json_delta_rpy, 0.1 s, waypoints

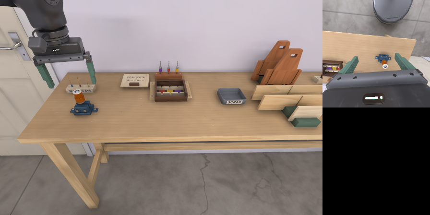R 422 -267 1081, 0 0 -100, 0 100 0, 110. Base. Camera -52 -437 1362, 73 -16 -67, -20 -98 1

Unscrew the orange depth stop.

{"arm": {"position": {"x": 0.1, "y": 1.1, "z": 0.2}}, "base": {"forward": -1.4, "left": -23.9, "turn_left": 3.3}}
